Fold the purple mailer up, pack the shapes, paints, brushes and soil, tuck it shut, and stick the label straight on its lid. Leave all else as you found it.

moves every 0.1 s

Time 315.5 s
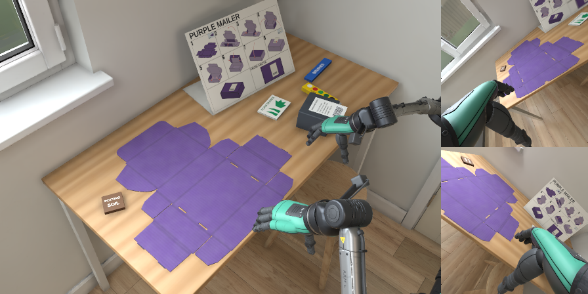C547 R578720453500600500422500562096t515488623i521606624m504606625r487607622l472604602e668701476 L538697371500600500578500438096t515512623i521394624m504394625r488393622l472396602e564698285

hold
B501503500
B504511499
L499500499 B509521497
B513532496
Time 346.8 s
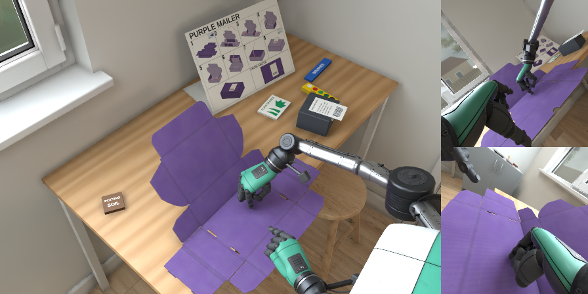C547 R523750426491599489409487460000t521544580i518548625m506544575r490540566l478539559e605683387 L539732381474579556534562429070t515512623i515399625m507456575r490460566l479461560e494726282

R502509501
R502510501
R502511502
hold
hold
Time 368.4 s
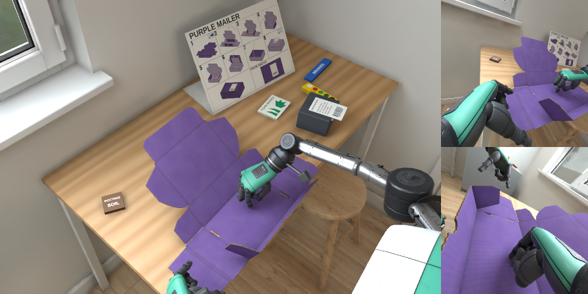C547 R523750426490599489409486461000t521544580i517549624m506544575r490540566l478539559e604683387 L492736363554562558573500432070t516512623i515399625m507456575r490460566l479461560e475720234

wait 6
Ri500499500
hold
Ri500497499
Ri501497498
Ri501496498 L491502511500501500500
L476504526499503501500
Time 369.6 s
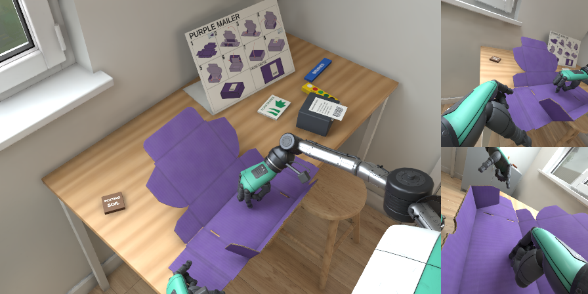C547 R523750426490599489409486461000t521544580i517548624m506544575r490540566l478539559e604683387 L491736363554562557573500432070t516512623i515399625m507456575r490460566l479461560e474719235

Ri500497499 L465506538498504502500
Ri501495498 L462507541497505503500
L466512539498506502500
Ri501494498 L473519537499506501500
Ri501493498 L485521533499505501500
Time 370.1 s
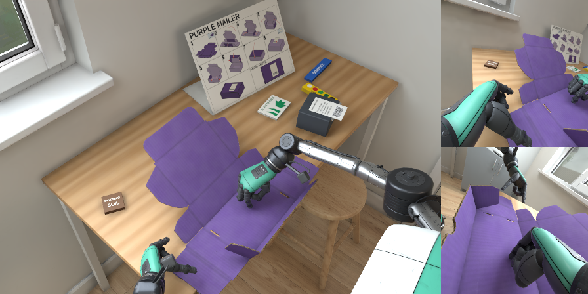C547 R522750426490599489409486461000t521544580i518547624m506544575r490540566l478539559e604683387 L474743383558565549565500424070t516512623i515399625m507456575r490460566l479461560e466715256

Ri501492497 L500517530500504501500
Ri502491496 L513510525
Ri501493497 L521504519
L526496508499499501500
Ri500496498 L530490495498498501500
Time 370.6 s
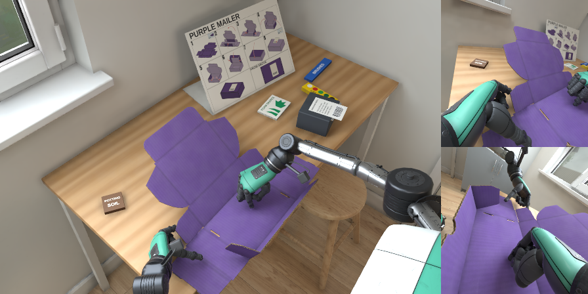C547 R522750426490599489409486460000t521544580i518542622m506544575r490540566l478539559e604684387 L481746394559566547562500422070t516512623i515398625m507456575r490460566l479461560e470716267

Ri500498498 L533487490499497501500i500496499
Ri500498499 L536488494499496501500i500495498e511511495
L537491504499495500500
L535494514500492500500
L531498521500491500500i501499500
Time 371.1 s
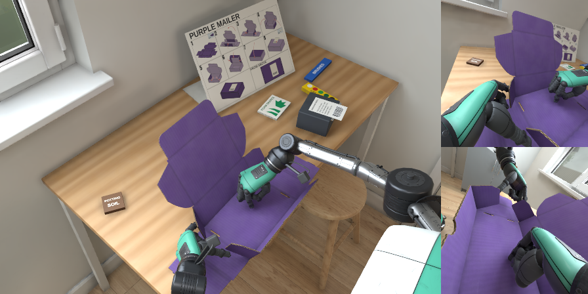C547 R523750426490599489409486460000t521544580i518543623m506544575r490540566l478539559e604684387 L498740393553567552570500428073t516512623i514392622m507456575r490460566l479461560e478723266

L527503526500491500500i502501501
L523510528499492500500e525505526
L520515528499493500500i502503501e516498526
L514514522500495500500i501503501e511497519
L506508512
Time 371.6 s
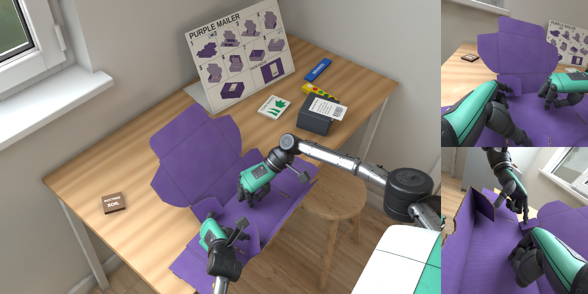C547 R523750426490599489409486460000t521544580i518543623m506544575r490540566l478539559e604683387 L508743405546567558578500438073t515513623i516394623m507456575r490460566l479461560e490725279

L495502496500499500500
Ri500498499 L483497479i500501500
L476495467e486506467
L476493464i499500500e484503463
L481494462500501500500i499499500
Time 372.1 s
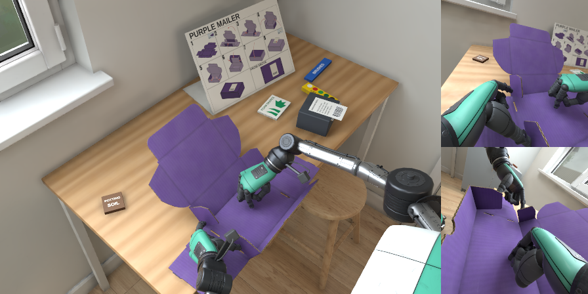C547 R523750426490599489409486460000t521544580i518543623m506544575r490540566l478539559e604684387 L501742394545567559579500439071t515512623i516395624m507456575r490460566l479461560e485727267

L487493460501502499500
L494493457502502498500
L498493456502502498500
Ri500499499 L500493455502502498500
L500493456502503498500
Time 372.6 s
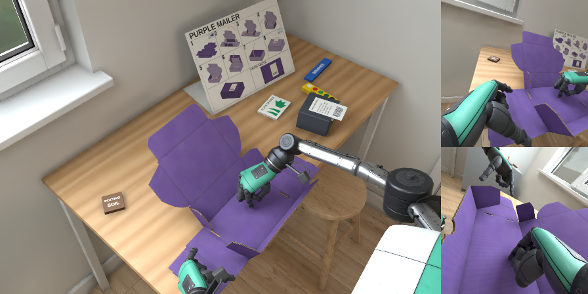C547 R523750426490599489409486460000t521544580i518543623m506544575r490540566l478539559e604683387 L496738371548563561578501438072t515512623i515394624m507456575r490460566l479461560e479725243

L501494466e489485462
L501497484
L500500497500501499500
hold
Ri500498499
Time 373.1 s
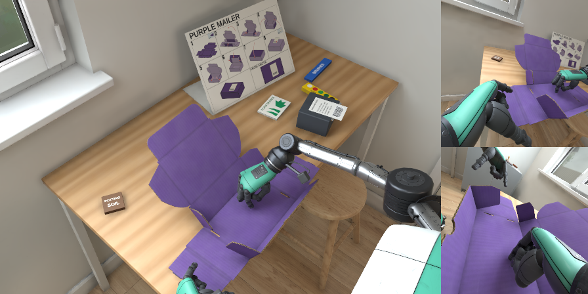C547 R523750426490599489409486460000t521544580i518544622m506544575r490540566l478539559e604683387 L497736362550562561577500436072t515512623i515394624m507456575r490460566l479461560e476720233

Ri500497499
hold
Ri501496498
Ri501494497 L501500502
hold
hold
Ri501494497
Ri501493497
hold
Ri502492496
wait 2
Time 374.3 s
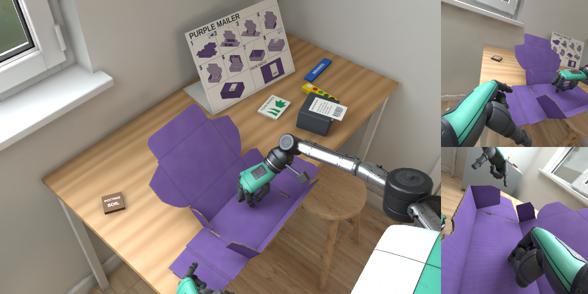C547 R523750426490599489409487460000t521544580i519538620m506544575r490540566l478539559e604684387 L497736362550562561577500436072t515512623i515394624m507456575r490460566l479461560e476721233

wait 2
R505511501i500497499
Ri500498499
L501501501
R505511500i500498499
R505511501
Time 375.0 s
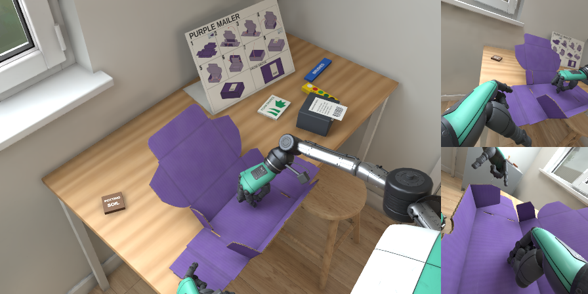C547 R523750426490599489409487460000t521544580i519535618m506544575r490540566l478539559e604684387 L497736362550562560577500436072t515512623i515394624m507456575r490460566l479461560e476721233

R505511501i501500500
hold
R504511502i499502501
R504512502i500501501
Ri499502502
hold
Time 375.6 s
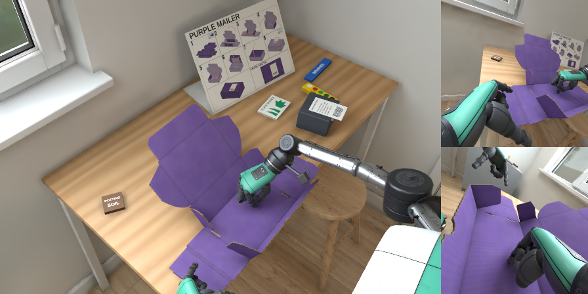C547 R523750425491599489409487460000t521543581i520534618m506544575r490540566l478539559e603684387 L497736361550562561577500436072t515512623i515394624m507456575r490460566l479461560e476721233

hold
R503512502i499503501
Ri498504501
Ri498505502
Ri497507503
Ri496509505
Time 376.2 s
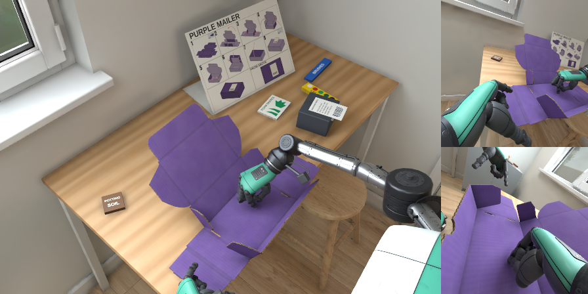C547 R523751425491599489409487460000t521543580i520535618m506544575r490540566l478539559e603684387 L497736361550562561577500436072t515512623i515394624m507456575r490460566l479461560e476721233

Ri496510505
hold
Ri497507503
Ri496508502
Ri496508502
Ri495510503
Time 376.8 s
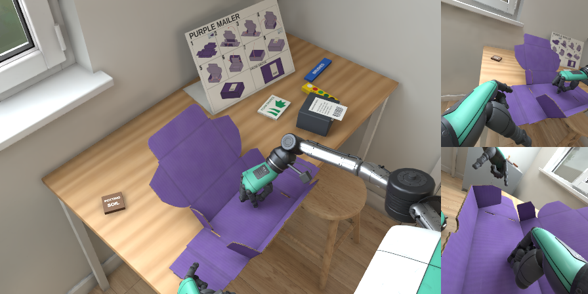C547 R524750426491599489409487461000t521542581i519538621m506544575r490540566l478539559e604683387 L497736361550562561577500436072t515512623i515394624m507456575r490460566l479461560e476721233

R499512501i495511503
Ri494512503
Ri494513504
Ri494514504
Ri493515504
Ri493516504
Ri492517504
Ri492518505
Ri492519505
Ri491520505
Ri491521505
Ri490522505
Ri490523505
Ri490524505
Ri490525505
Ri489526505
Ri489527505
Ri489527505
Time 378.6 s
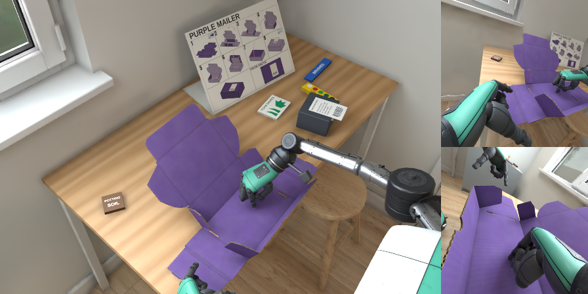C547 R524750426491599489409487461000t521543581i518544623m506544575r490540566l478539559e604683387 L497736361550562561577500436072t515512623i515394624m507456575r490460566l479461560e476721233

R498513499i489527504
Ri488528504
Ri488528504
R497513498i488527502
hold
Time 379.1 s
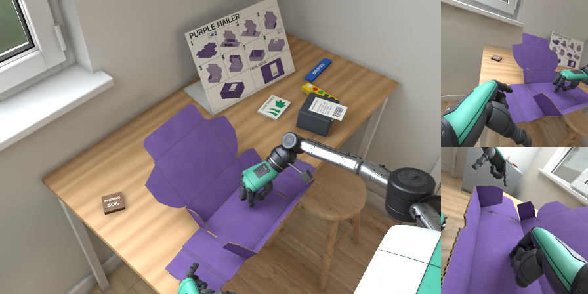C547 R524749426490599489409487461000t521544580i517551626m506544575r490540566l478539559e604683387 L497736361550562561577500436072t515512623i515394624m507456575r490460566l479461560e476721233

Ri489524501
Ri489521500
R498513498
Ri491513499
Ri492509499
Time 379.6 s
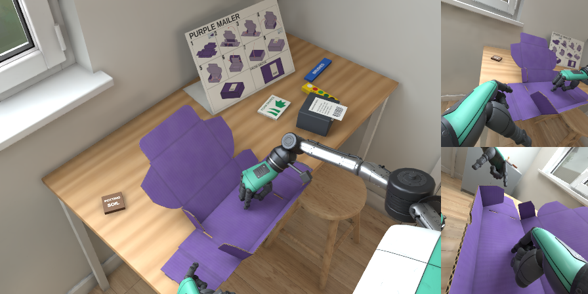C547 R524750426489599489409486461000t521544580i514565628m506544575r490540566l478539559e604684387 L497736362550562561577500436072t515512623i515394624m507456575r490460566l479461560e476721233

Ri493506499
Ri493504499
Ri494501499
Ri494500499
Ri495499499
Ri496497499
Ri496496499
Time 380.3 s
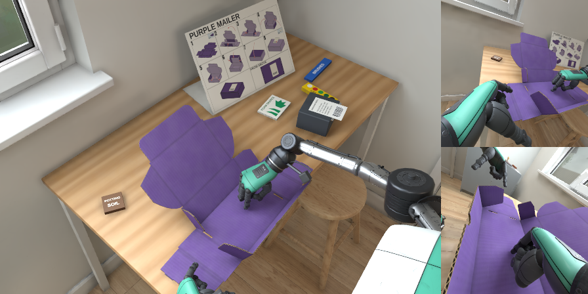C547 R523750426489599489409485461000t521544580i515562628m506544575r490540566l478539559e604684387 L497736362550562561577500436072t515512623i515394624m507456575r490460566l479461560e476721233

Ri497494498
Ri498493498
Ri498490497
Ri499488497
Ri500486496
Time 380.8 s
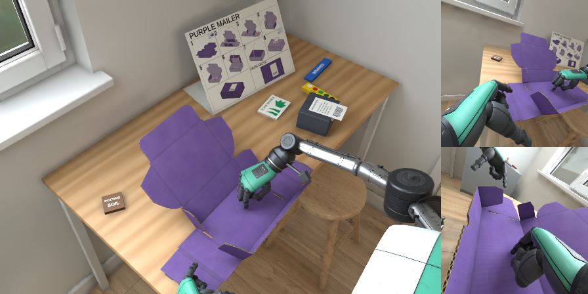C547 R523749426489599489409485461000t521544580i515561628m506544575r490540566l478539559e604684387 L497736361550562561577500436072t515512623i515394624m507456575r490460566l479461560e476721233

hold
Ri501485496
Ri501485496
R505513500i501483495
hold
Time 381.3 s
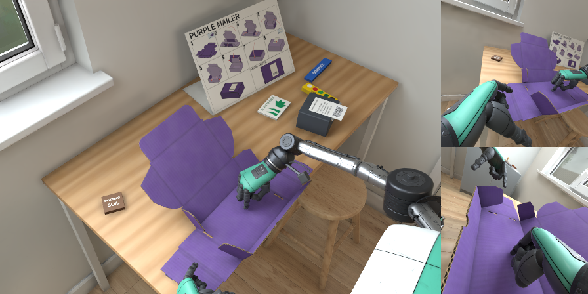C547 R522750426489599489409485461000t521544580i515558627m506544575r490540566l478539559e604684387 L497736362550562561577500436072t515512623i515394624m507456575r490460566l479461560e476721233

Ri502484495
Ri502483494
Ri503481494
Ri503482494
Ri503484494
Ri503484493
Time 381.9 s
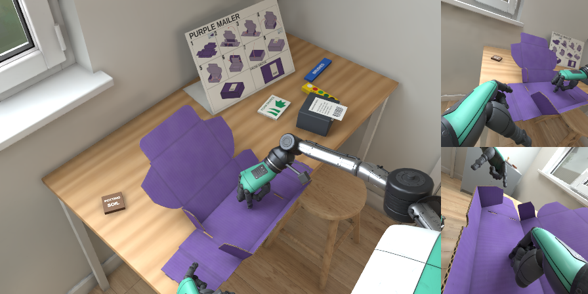C547 R522750426489599489409485461000t521544580i517548625m506544575r490540566l478539559e604684387 L497736362550562561577500436072t515512623i515394624m507456575r490460566l479461560e476721233

hold
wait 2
Ri501494497
hold
R506512501i501496498
Ri500496498
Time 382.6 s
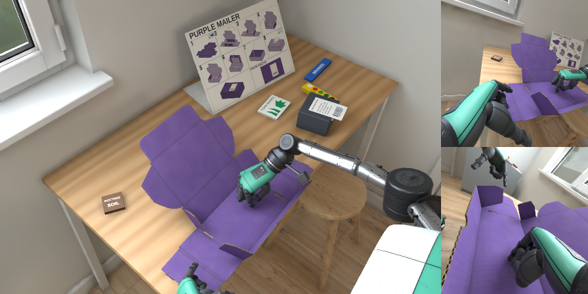C547 R522750426490599489409486461000t521544580i519541622m506544575r490540566l478539559e604684387 L497736362550562561577500436072t515512623i515394624m507456575r490460566l479461560e476721233

Ri499497498
Ri500497498
Ri499500499
Ri499500500
hold
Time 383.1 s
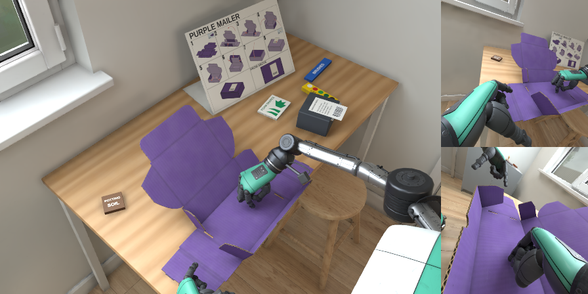C547 R523750425490599489409486460000t521544580i519541621m506544575r490540566l478539559e604684387 L497736362550562561577500436072t515512623i515394624m507456575r490460566l479461560e476721233

hold
hold
hold
hold
Ri499500500
hold
Ri498501500
hold
Ri498502500
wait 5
Ri499500500
hold
Ri499499500
hold
Ri500498499
Ri500497499
Ri500496498
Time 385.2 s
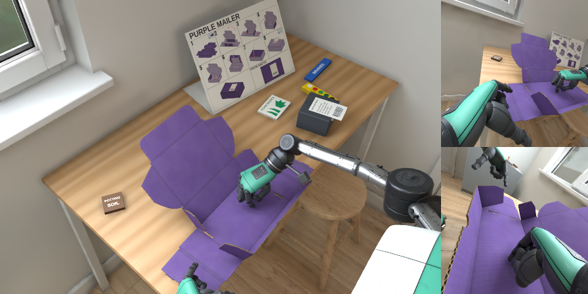C547 R523750425490599489409487460000t521544580i519541621m506544575r490540566l478539559e604684387 L497736361550562561577500436072t515512623i515394624m507456575r490460566l479461560e476721233

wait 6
R505511502
R505510502i501496498
hold
hold
hold
L500500501
hold
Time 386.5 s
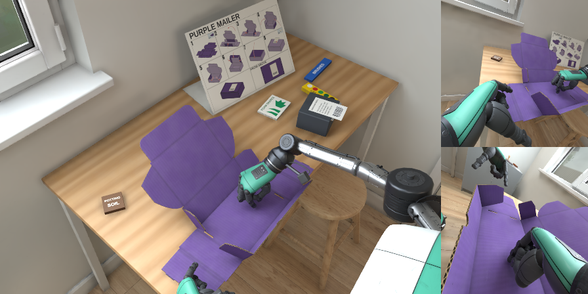C547 R523750426490599489409487460000t521544580i520538620m506544575r490540566l478539559e604684387 L497736362550562560577500436072t515512623i515394624m507456575r490460566l479461560e476721233

Ri499499500
hold
hold
Ri500499499
hold
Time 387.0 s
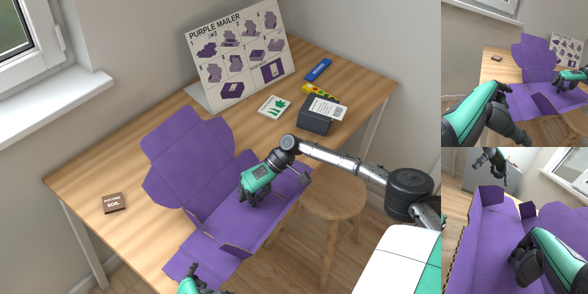C547 R523750426491599489409487460000t521543580i519537620m506544575r490540566l478539559e604684387 L497736362550562561577500436072t515512623i515394624m507456575r490460566l479461560e476721233

Ri499500500
Ri498502501
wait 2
Ri498503501
Ri498504502
Ri497504502
hold
Ri497505502
hold
Ri497505502
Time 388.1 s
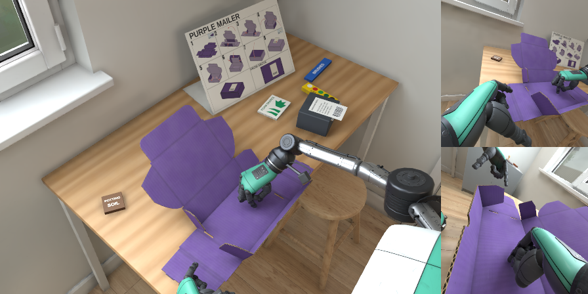C547 R523750426491599489409487460000t521544580i519538620m506544575r490540566l478539559e604684387 L497736362550562561577500436072t515512623i515394624m507456575r490460566l479461560e476721233

R502509501i497506502
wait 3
Ri497505503
Ri497504503
Ri497503502
hold
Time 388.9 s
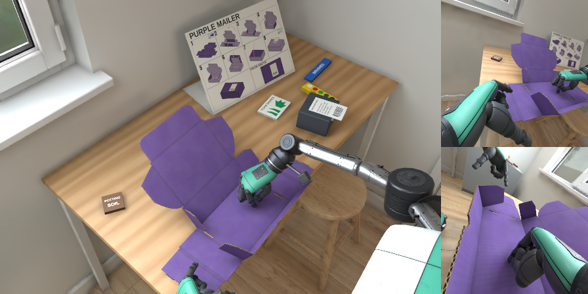C547 R523750426491599489409487461000t521544580i519538620m506544575r490540566l478539559e604684387 L497736362550562561577500436072t515512623i515394624m507456575r490460566l479461560e476721233

Ri498504501
Ri497505502
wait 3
Ri497506502
hold
hold
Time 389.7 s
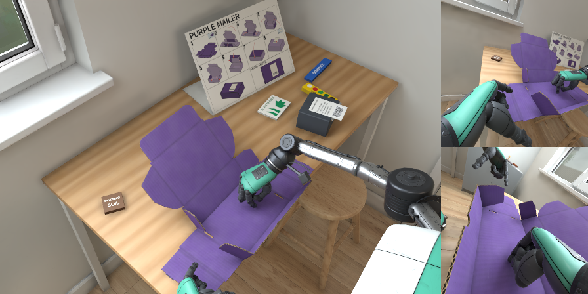C547 R523750426491599489409487460000t521544580i519539619m506544575r490540566l478539559e604684387 L497736362550562560577500436072t515512623i515394624m507456575r490460566l479461560e476721233

Ri497505503
hold
Ri497504502
hold
hold
hold
Ri498503502
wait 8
Ri497505502
hold
hold
Le497498500
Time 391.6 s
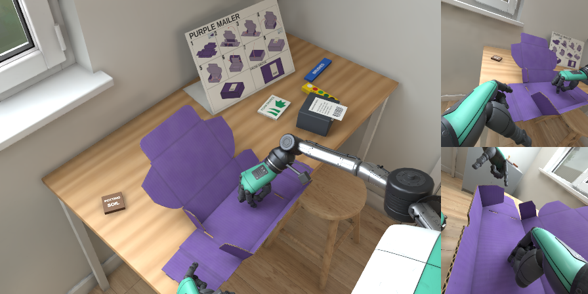C547 R523750426491599489409487460000t521544580i519538620m506544575r490540566l478539559e604684387 L497736362550562560577500436072t515512623i515394624m507456575r490460566l479461560e476721233

Le487491501
Le478483503
Le475479504
L499501501e477478505
L499502499e480479502
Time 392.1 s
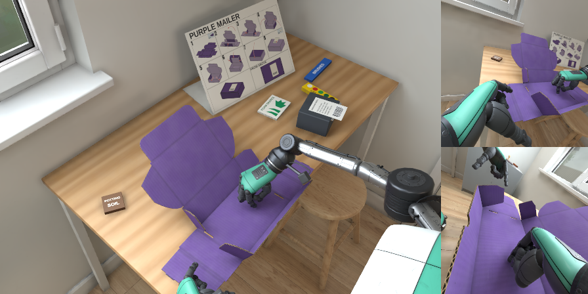C547 R523750426491599489409487460000t521544580i519538620m506544575r490540566l478539559e604684387 L497736362550562561577500436072t515512623i515394624m507456575r490460566l479461560e466713235

Ri498504502 L496508482502502498500e485476482
L494516463503504496500e492471460
L495521454504506495500
Ri498504502 L496523457505507496500
L499531470503505497500
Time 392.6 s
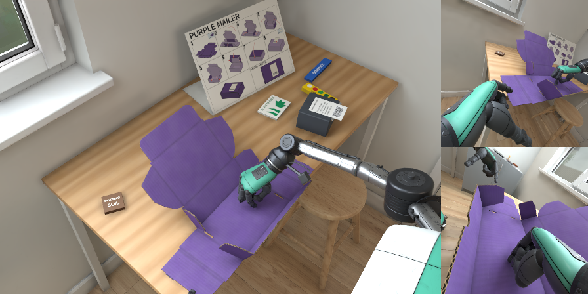C547 R523750426491599489409487460000t521544580i519538620m506544575r490540566l478539559e604684387 L495743346557556560573500431072t516512623i515394624m507456575r490460566l479461560e464699218

L502537486501503498500
Ri498503502 L507531503
L512520514
L516509523
Ri498504502 L518500526500499500500
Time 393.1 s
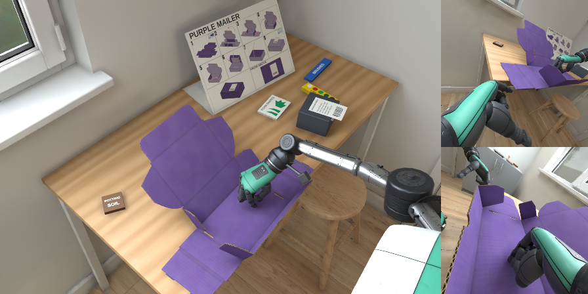C547 R523750426491599489409487460000t521544580i519538620m506544575r490540566l478539559e604684387 L500757345561553559570500428072t516512623i515394624m507456575r490460566l479461560e470708220

L516487522501496501500e507516514
Ri498505502 L512475515502493503500
L509468513503490504500
Ri497506502 L508468514504488504500
Ri497507503 L507470517505488506500
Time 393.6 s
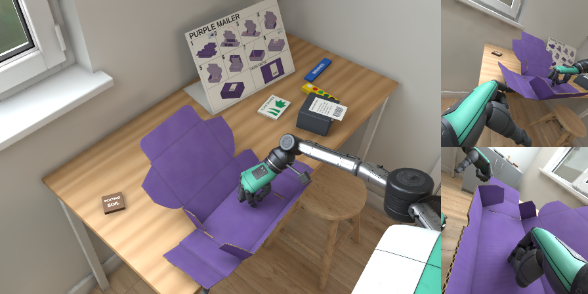C547 R523750426491599489409487460000t521544580i519538620m506544575r490540566l478539559e604684387 L506744354549553569579506439072t516512623i515394624m507456575r490460566l479461560e477718224

L506473519507489508500
L507477521509490509500
L508482522510491510500i501499500e534523517
L509488523511492511500e537521518
L510493524513492511500e541519517
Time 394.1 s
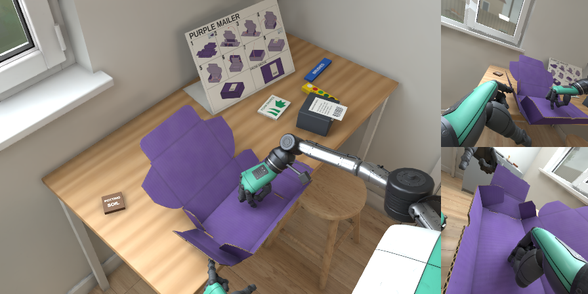C547 R523750426491599489409487460000t521544580i519539620m506544575r490540566l478539559e604684387 L509733365527546584585529457072t516512623i515395624m507456575r490460566l479461560e495730232

L511496524513492511500e542516518
Ri497506503 L512496524512493511500e536512520
L512497527510498511500i502499500
L511498530508502512500
L504500531505504511500
